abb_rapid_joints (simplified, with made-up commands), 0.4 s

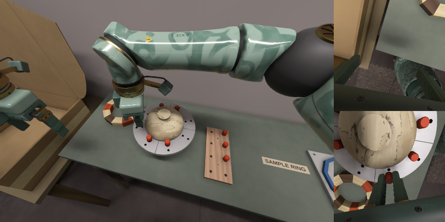R joints 120 -10 -93 81 -110 104 -49, 464 132 119, -2 0 -100, -96 -29 1, 14. L joints 136 91 -100 137 150 -129 94, 379 370 149, 0 0 -100, 0 -100 0, 110. Torso joints 168. Base. Camera 248 12 431, 65 10 -76, 15 -99 0
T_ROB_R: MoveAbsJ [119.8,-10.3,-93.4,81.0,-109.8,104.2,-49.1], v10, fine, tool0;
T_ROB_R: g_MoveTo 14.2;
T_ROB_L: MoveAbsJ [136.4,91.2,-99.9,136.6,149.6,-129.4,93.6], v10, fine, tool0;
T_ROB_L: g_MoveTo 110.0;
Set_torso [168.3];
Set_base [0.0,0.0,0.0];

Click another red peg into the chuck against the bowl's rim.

T_ROB_R: MoveAbsJ [118.1,-10.1,-94.5,81.6,-110.6,102.7,-48.2], v40, fine, tool0;
T_ROB_R: g_MoveTo 0.4;
Set_base [0.2,0.1,0.0];
